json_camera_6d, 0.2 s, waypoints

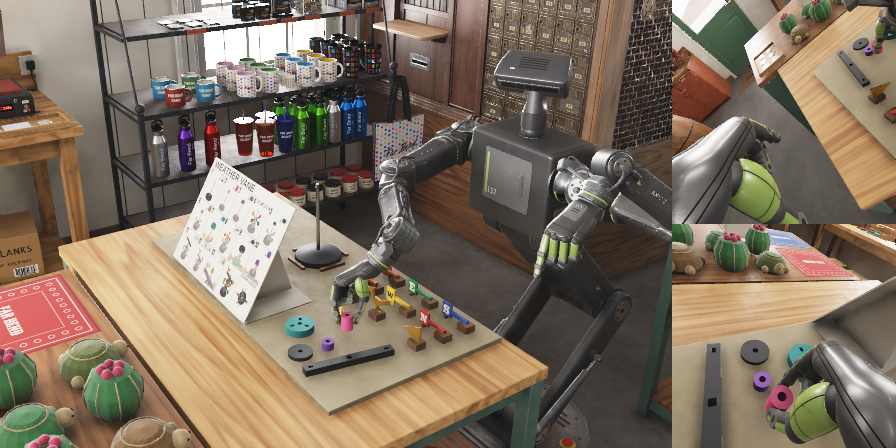R 24 211 1745, -8 99 7, -98 -9 18, 11, tips 16 28 124, 16 63 125, 6 45 63, -10 43 55, -22 42 51. L 447 82 1556, 0 90 43, 83 -24 50, 72, tips 15 12 123, 15 -106 124, 6 -43 74, -10 -40 66, -22 -39 60. Base. Camera 1008, 0 -91 -42
{"right": {"position": [0.024, 0.211, 1.745], "rotation": [-0.186, 0.051, -0.981, -0.979, -0.090, 0.180], "gripper": 0.011, "thumb": [0.016, 0.028, 0.124], "index": [0.016, 0.063, 0.125], "middle": [0.006, 0.045, 0.063], "ring": [-0.010, 0.043, 0.055], "little": [-0.022, 0.042, 0.051]}, "left": {"position": [0.447, 0.082, 1.556], "rotation": [-0.556, -0.355, 0.751, 0.831, -0.239, 0.503], "gripper": 0.072, "thumb": [0.015, 0.012, 0.123], "index": [0.015, -0.106, 0.124], "middle": [0.006, -0.043, 0.074], "ring": [-0.010, -0.040, 0.066], "little": [-0.022, -0.039, 0.060]}, "base": [0.000, 0.000, 0.000]}

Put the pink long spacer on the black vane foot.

{"right": {"position": [0.018, 0.170, 1.762], "rotation": [-0.178, 0.054, -0.983, -0.981, -0.085, 0.173], "gripper": 0.000, "thumb": [0.018, 0.048, 0.118], "index": [0.019, 0.045, 0.118], "middle": [0.006, 0.045, 0.063], "ring": [-0.010, 0.044, 0.055], "little": [-0.021, 0.041, 0.051]}, "left": {"position": [0.447, 0.082, 1.556], "rotation": [-0.556, -0.355, 0.751, 0.831, -0.239, 0.503], "gripper": 0.072, "thumb": [0.015, 0.012, 0.123], "index": [0.015, -0.106, 0.124], "middle": [0.006, -0.043, 0.075], "ring": [-0.010, -0.040, 0.066], "little": [-0.021, -0.039, 0.060]}, "base": [0.000, 0.000, 0.000]}
